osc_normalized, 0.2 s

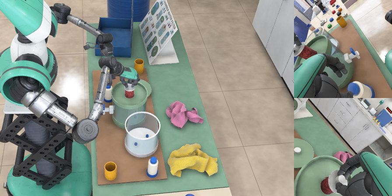R 455 6 255, 4 0 -100, 94 33 4, 13, tips 15 34 123, 23 62 125, 5 62 124, -10 43 56, -22 42 51. L 349 139 164, 0 0 -100, -17 99 0, 39, tips 15 -20 125, 24 -73 125, 7 -74 125, -10 -41 66, -21 -39 59. Base. Camera 347 -1291 1536, 11 68 -72, 99 -10 5

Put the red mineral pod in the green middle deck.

[0.000, -0.001, -0.137, 0.000, 0.000, 0.000, 1.00, 0.000, 0.000, 0.000, 0.000, 0.000, 0.000, 0.000, 0.000, 0.000, 0.000, 0.000, 0.000, 0.000, 0.000, 0.000, 0.000, 0.000, 0.000, 0.000, 0.000, 0.000, 0.18, 0.000, 0.000, 0.000, 0.000, 0.000, 0.000, 0.000, 0.000, 0.000, 0.000, 0.000, 0.000, 0.000, 0.000, 0.000, 0.000, 0.000, 0.000]
